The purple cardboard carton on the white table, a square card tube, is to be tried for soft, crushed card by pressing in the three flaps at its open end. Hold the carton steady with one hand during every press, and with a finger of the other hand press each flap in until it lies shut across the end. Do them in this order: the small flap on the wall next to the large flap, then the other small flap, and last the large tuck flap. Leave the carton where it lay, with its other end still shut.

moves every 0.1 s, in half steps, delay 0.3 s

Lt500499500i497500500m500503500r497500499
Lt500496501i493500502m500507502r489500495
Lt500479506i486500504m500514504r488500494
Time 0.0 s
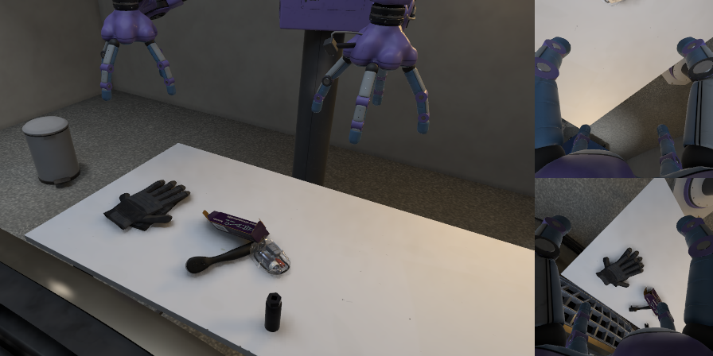C532 R419584494500600500591500459195t500390679i609500679m500609679r391500679 L558576430500600500409500541195t500610679i610500679m500390679r390500679

Lt500479507i486500504m500514504r489500495
Lt500479505i486500503m500514503r490500494
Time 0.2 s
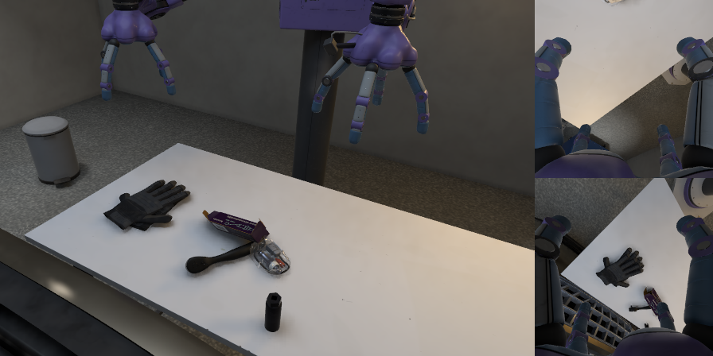C532 R419584494500600500591500459195t500390679i609500679m500609679r391500679 L558576430500600500409500541195t500609679i608500679m500392679r389500678

Lt500479503i486500502m500514502r490500494
Lt500479502i486500502m500514502
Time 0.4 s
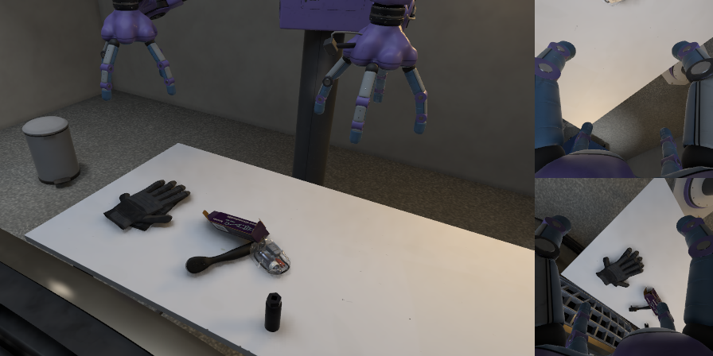C532 R419584494500600500591500459195t500390679i609500679m500609679r391500679 L558576430500600500409500541178t500598683i600500681m500400681r380500674

Lt500479501i486500502m500514502r491500494
Lt500479499i488500501m500512501r492500494
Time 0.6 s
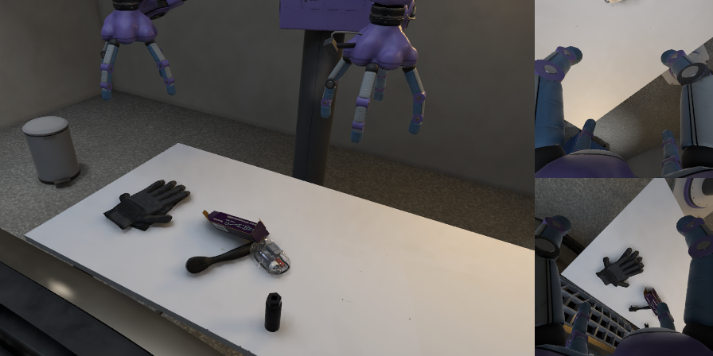C532 R419584494500600500591500459195t500390679i609500679m500609679r391500679 L558576430500600500409500541158t500585686i592500683m500408683r375500671

Lt500479498i489500501m500511501r493500494
Lt500480498i490500501m500510501r494500495
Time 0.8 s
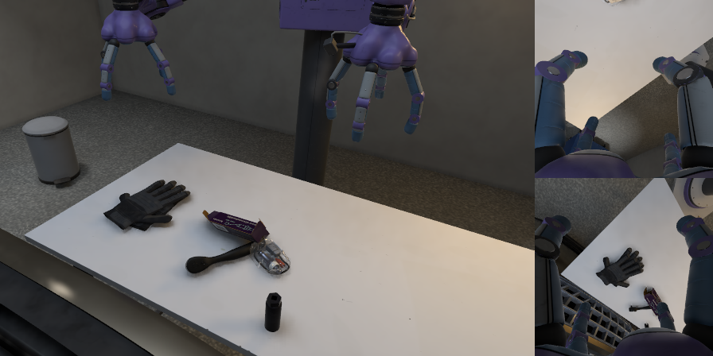C532 R419584494500600500591500459195t500390679i609500679m500609679r391500679 L558576430500600500409500541134t500571687i584500684m500416684r370500668

Lt500484498i491500501m500509501
Lt500486499i491500501m500509501
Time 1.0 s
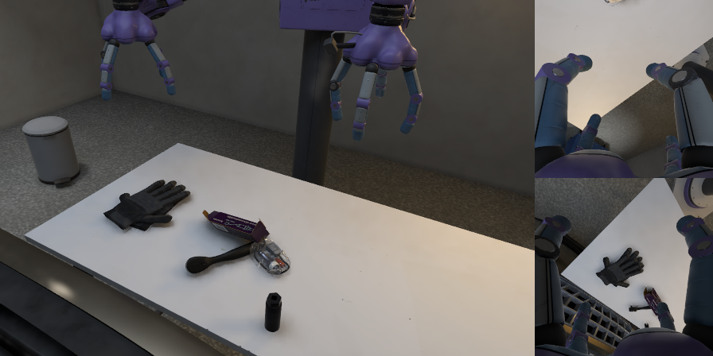C532 R419584494500600500591500459195t500390679i609500679m500609679r391500679 L558576430500600500409500541114t500557687i576500685m500424685r365500665

Rt500501500i499500500m500499500r501500500 Lt500486498i491500501m500509501
R511506491498502498500t500512500i488500500m500488500r512500500 L511504495496496502500t500486497i491500500m500509500
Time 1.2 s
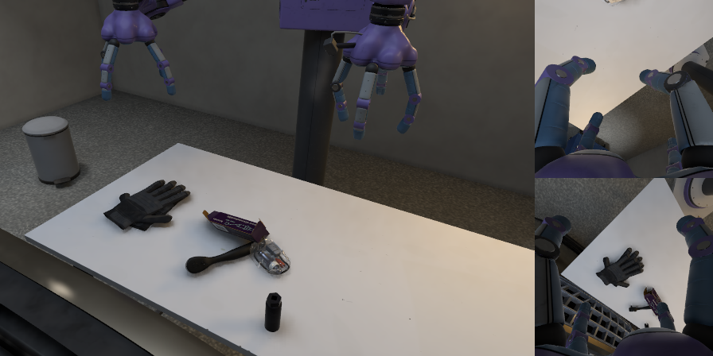C532 R419584494500600500591500459195t500390679i609500679m500609679r391500679 L558576430500600500409500541095t500545685i570500686m500430686r362500662

R525514475495504495500 L531508488493490505500t500485496i490500500m500510500
R545522456491506489500t500510499i489500499m500489499r511500499 L552516481487484510500t500485496i490500500m500510500
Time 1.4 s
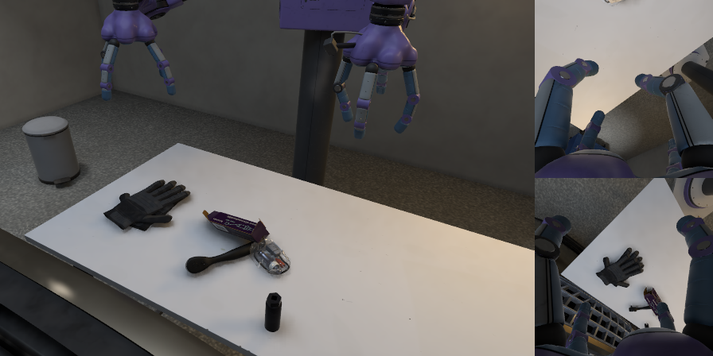C532 R419584494500600500591500459195t500390679i609500679m500609679r391500679 L558576430500600500409500541085t500538685i566500686m500434686r360500661

R561526440488510485500t500506499i490500499m500490499r510500499 L568522477481478512500t500490497i491500500m500509500
R568528431488514485500t500505500i489500500m500489500r511500500 L572524481480474515500i491500499m500509499
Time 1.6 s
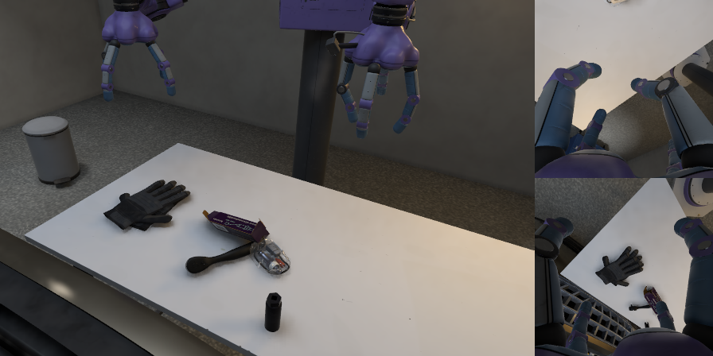C532 R420585492501600499591498458185t500398679i602500680m500602680r398500680 L559576429499600498408500539067t500527683i560500686m500440686r360500661

R571528425488516485500t500506500i488500500m500488500r512500500 L570524483480474515500i490500499m500510499
R571528425490518485500t500507500i487500500m500487500r513500500 L563522486480474515500i490500499m500510499
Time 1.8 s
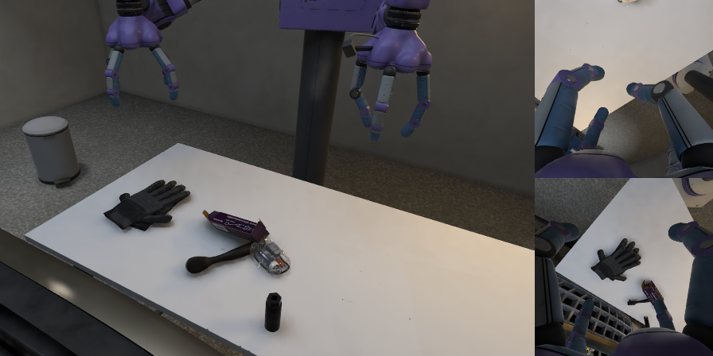C532 R426588487506600495589493456173t500403679i596500679m500596679r404500679 L566578427495600492406498533052t500518680i554500686m500446686r360500661

R571526427492518487500t500508500i488500500m500488500r512500500 L557520487480472515500i491500499m500509499
R571526427494520487500t500508500i488500500m500488500r512500500 L555520487480472515500i491500499m500509499
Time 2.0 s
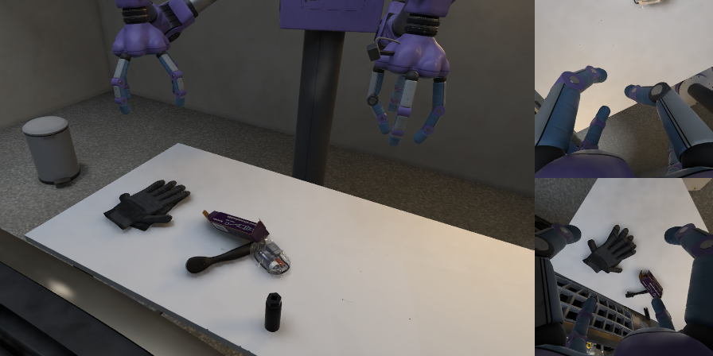C532 R433591479511599491586485451162t500407679i589500679m500589679r411500679 L573580425491598484403495523044t500515679i549500686m500451686r360500661

R571526427498522486500t500509500i488500500m500488500r512500500 L549520490480474515500i491500499m500509499
R571528427501524488500t500509500i489500500m500490500r511500500 L545520490478474515500i491500499m500509499
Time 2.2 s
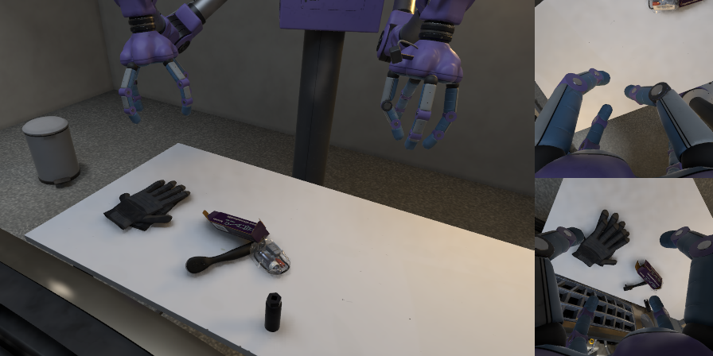C532 R441593471516598487582479446150t500411679i581500679m500581679r419500679 L580583423488596476401491514038t500515679i543500685m500458685r360500661

R571530427503524490500t500510500i495500500m500495500r505500500 L541520491478474515500i490500498m500510498
R572534429507526489500t500510500i497500500m500496500r503500500 L537518491478476515500i490500497m500510497
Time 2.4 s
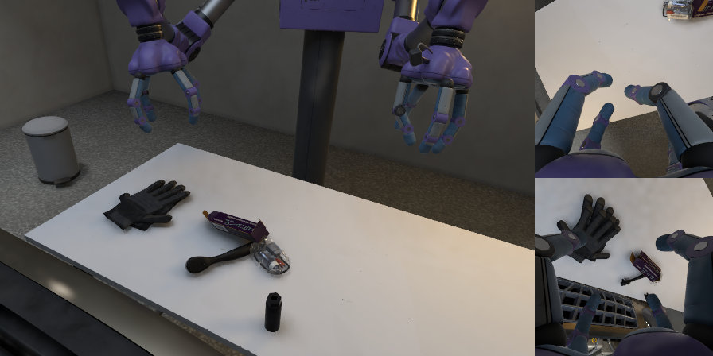C532 R449596463521597484576474440138t500417679i574500679m500574679r426500679 L585585421485593467401486505033t500515679i538500685m500463685r360500661

R572536431509528491500t500511500m500498500 L533518490478476517500i489500497m500511497
R572538433511528493500t500505500i489500499m500490499r511500499 L529518490478476517500i490500497m500510497
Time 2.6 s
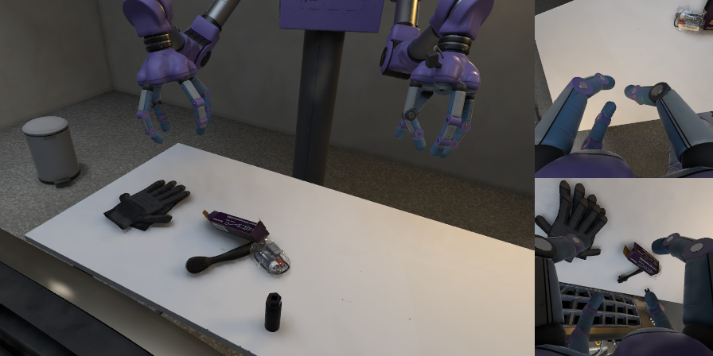C532 R457599455524596484569471434126t500422679i567500679m500568679r433500679 L590587420484589458402481496027t500515679i532500684m500468684r360500661

R572542435511530495500t500504500i499500500m500499500r501500500 L525518491478476517500i491500497m500509497
R569546437514532496500t500507499i490500499m500490499r510500499 L521518489476478519500i494500498m500506498
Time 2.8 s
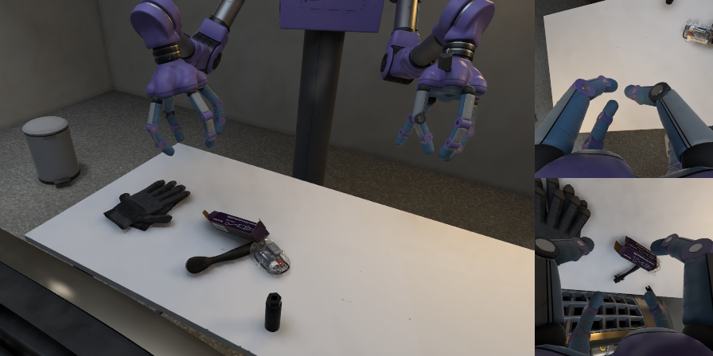C532 R465603447527595485561471426118t500429679i567500679m500566679r433500679 L594588419483585450404474489021t500515679i526500683m500474683r360500661

R565548441516532500500t500501500i504500500m500504500r496500500 L519520490474480519500
R558550446516532502500 L515520490476480517500i498500499m500502499
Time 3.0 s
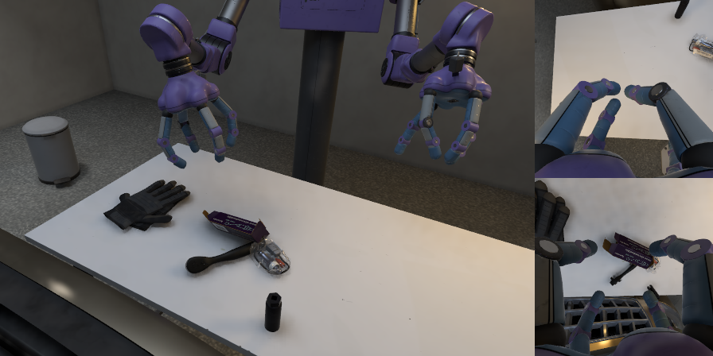C532 R473607440528595487552473419109t500433679i562500678m500562678r438500678 L597590417483579442407467483015t500515679i520500681m500480681r360500661

R547552454515530504500i506500501m500506501r494500501 L509520491476480517500
R534550466511528505500 L501518492478484517500
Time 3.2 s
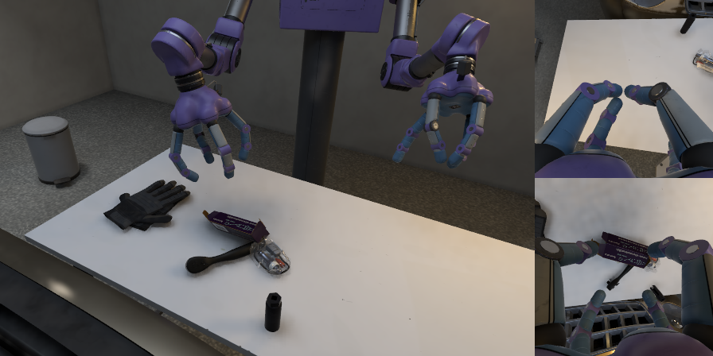C532 R480612433528595490542478412103t500437678i560500678m500560678r440500678 L599592416483573434411459478012t500515679i516500680m500484680r360500661

R523546475509524505500 L497516492482488514500
R512540484506518503500 L495512493485490510500
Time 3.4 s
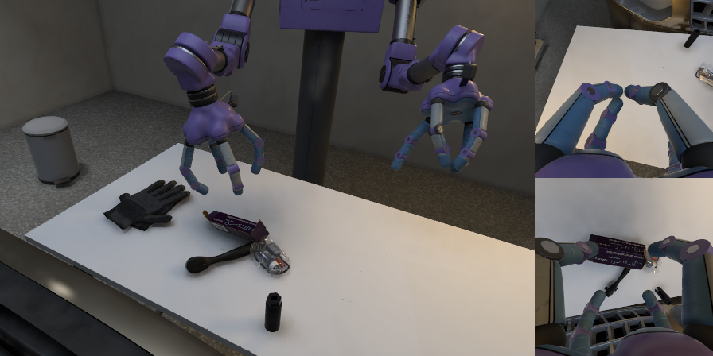C532 R487618428527596493532485407109t500435679i563500678m500564678r437500678 L600593414484566426416452476011t500515679i515500679m500485679r360500661

R505532491504514503500 L495510495489494505500
R502520498 L496506499494496503500
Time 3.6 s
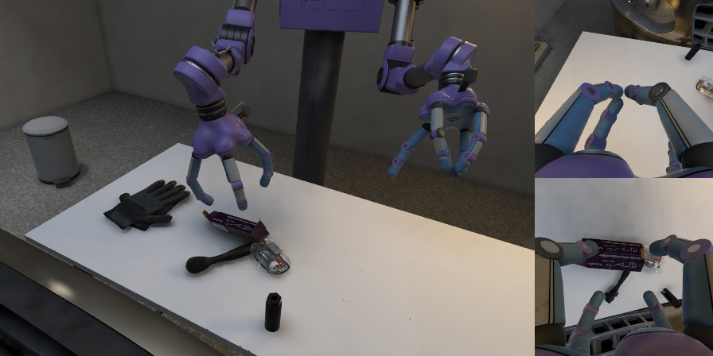C532 R490623425525597496523489403111t500434679i565500679m500565679r435500679 L600595413484559421421445475010t500515679i515500679m500485679r360500661

hold
hold
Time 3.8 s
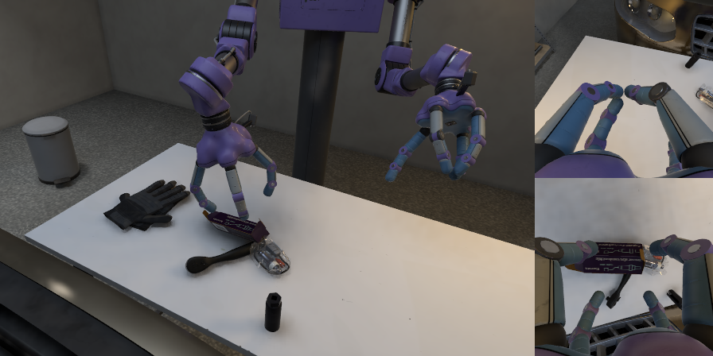C532 R491627423524597497518493402111t500434679i565500679m500565679r435500679 L600596412485555418423441475010t500515679i515500679m500485679r360500661

hold
R498504500
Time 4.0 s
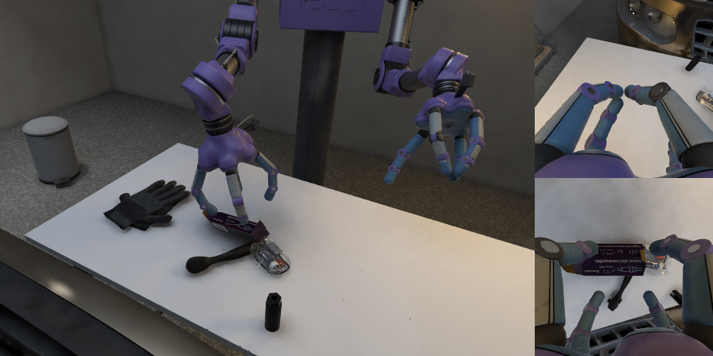C532 R492629423523597497516493401111t500434679i565500679m500565679r435500679 L600596412485553416424440475010t500515679i515500679m500485679r360500661

R498516498500502500500
R498530496
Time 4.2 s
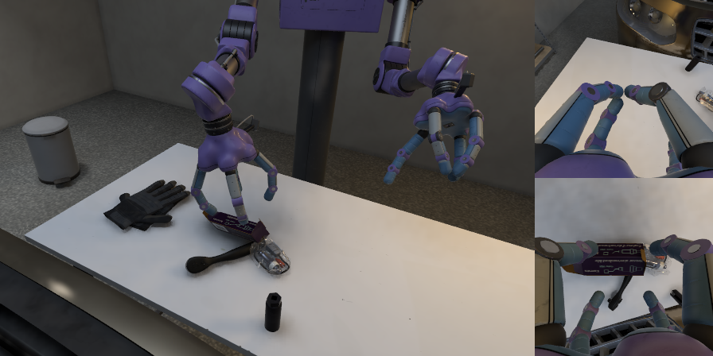C532 R492629423523597497516493402111t500434679i565500679m500565679r435500679 L600597412486553416424440475010t500515679i515500679m500485679r360500661

R498542496
R498550496498500500500
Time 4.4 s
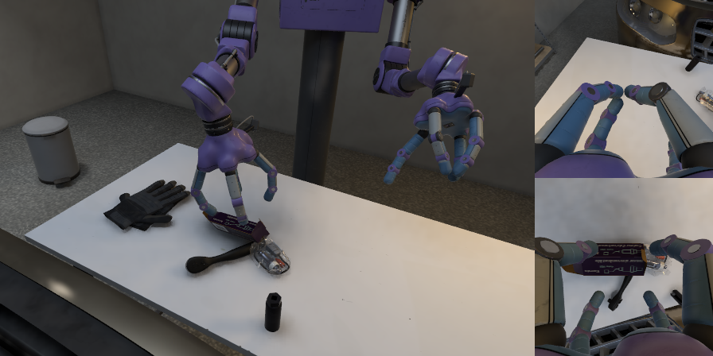C532 R491629423523597497516493402111t500434679i565500679m500565679r435500679 L600597412486553416424440475010t500515679i515500679m500485679r360500661

R498548498
R500540498
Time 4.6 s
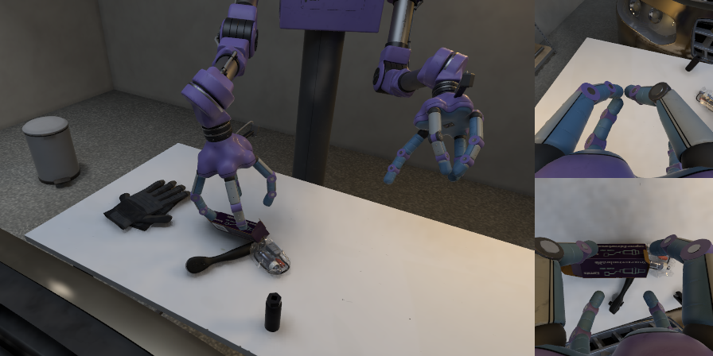C532 R491632423523597497515493401111t500434679i565500679m500565679r435500679 L600597412486553416424440475010t500515679i515500679m500485679r360500661

R500526498498502500500
R500514498
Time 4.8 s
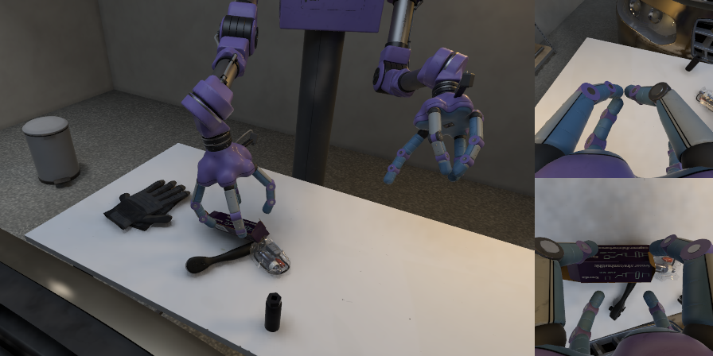C532 R491639423523597496515493401111t500434679i565500679m500565679r435500679 L600597412486553416424440475010t500515679i515500679m500485679r360500661

hold
R500502500
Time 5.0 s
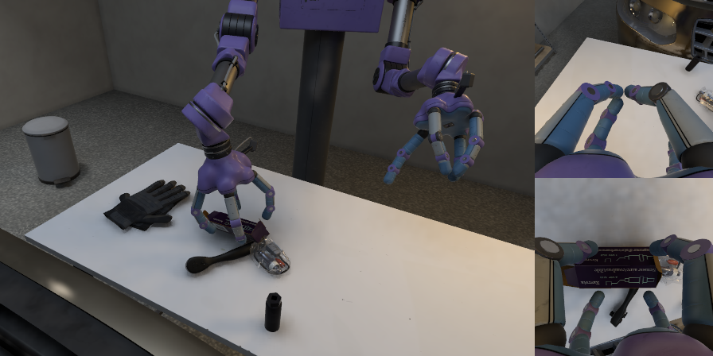C532 R491643422523597496515493401111t500434679i565500679m500565679r435500679 L600597412486553417424440475010t500515679i515500679m500485679r360500661

hold
hold
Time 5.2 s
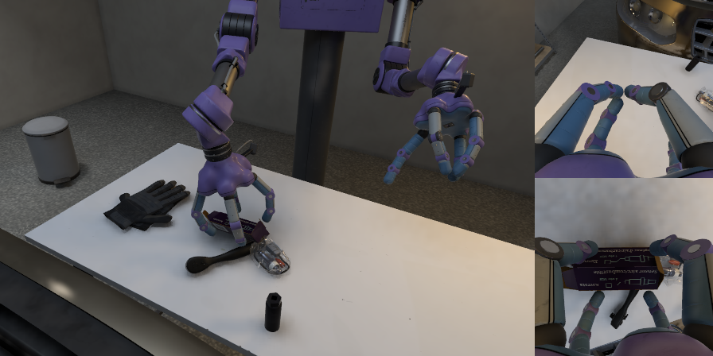C532 R491644423523597496514492401111t500434679i565500679m500565679r435500679 L600597412486553417424440475010t500515679i515500679m500485679r360500661

R500502498t500506500i494500500m500494500r506500500
Rt500512500i488500500m500488500r512500500
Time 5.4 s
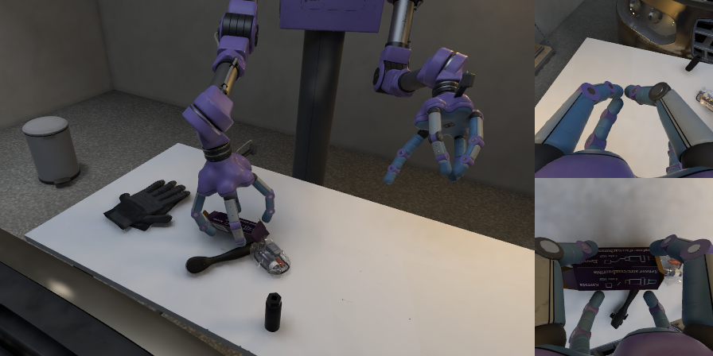C532 R491644422523597495514492401111t500434679i565500679m500565679r435500679 L600597412486553417424440475010t500515679i515500679m500485679r360500661

R500502500t500512500i488500500m500488500r512500500
Rt500512500i487500500m500487500r513500500
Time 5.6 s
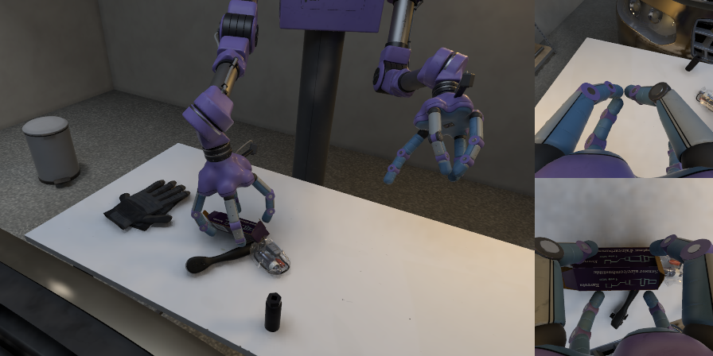C532 R491644422523597495514492401111t500435679i565500679m500565679r435500679 L600597412486553417424440475010t500515679i515500679m500485679r360500661

Rt500512500i487500500m500487500r513500500
Rt500512500i487500500m500487500r513500500
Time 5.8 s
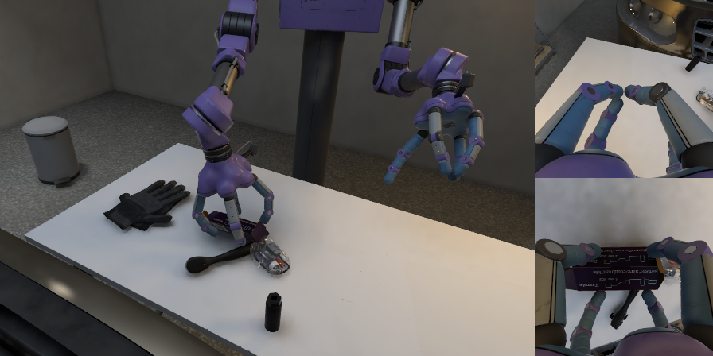C532 R491644422523597495514492401096t500443679i558500679m500558679r442500679 L600597412486553417424440475010t500515679i515500679m500485679r360500661

Rt500512500i487500500m500487500r513500500
Rt500512500i487500499m500487499r513500499
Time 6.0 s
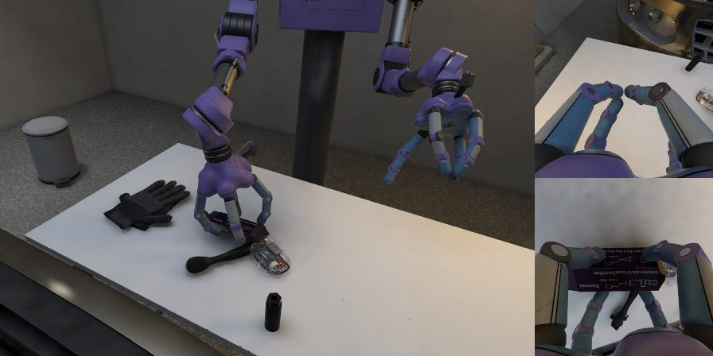C532 R491644422523597495514492401082t500449679i551500679m500551679r449500679 L600597412486553417424440475010t500515679i515500679m500485679r360500661

Rt500501500i497500499m500497499r503500499
Rt500503497i494501496m501494496r506498496
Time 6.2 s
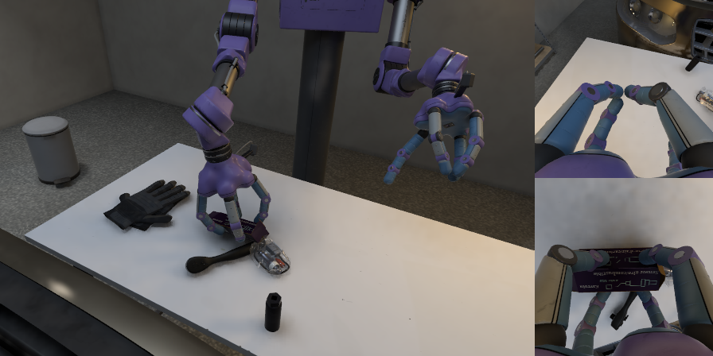C532 R491644422523597495514492401067t500457679i544500679m500543679r456500679 L600597412486553417424440475010t500515679i515500679m500485679r360500661

Rt500506496i490502495m502489495r510497495
Rt500508496i488502495m502488495r512497495
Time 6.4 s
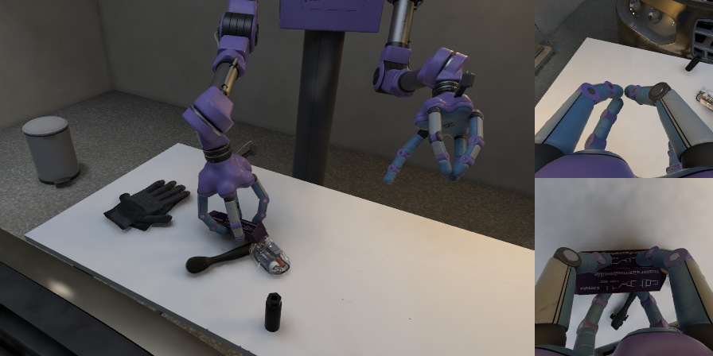C532 R491644422523597495514492401059t500461680i539499680m499539680r461502680 L600597412486553417424440475010t500515679i515500679m500485679r360500661

Ri489503496m502490497r509497497
Rm502492497
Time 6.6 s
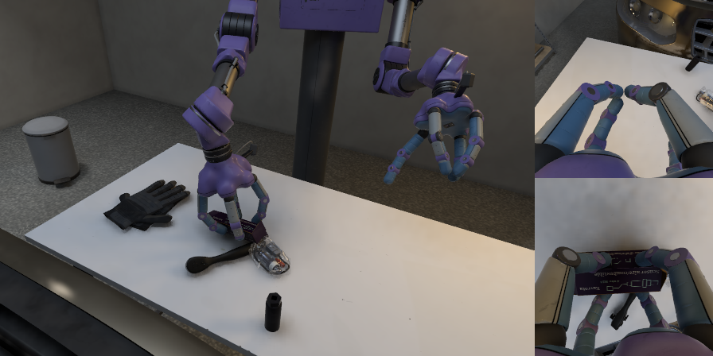C532 R491644422523597496514492401059t500460679i539498678m499539678r461501678 L600597412486553417424440475010t500515679i515500679m500485679r360500661

Rr508496497
R500498500m503492497
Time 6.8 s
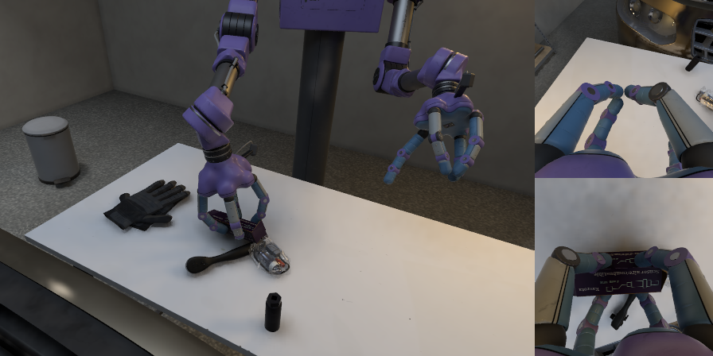C532 R491644422523597495514492401056t500461678i538498678m499537678r463501678 L600597412486553417424440475010t500515679i515500679m500485679r360500661

R498496500
R496496502
R494496503
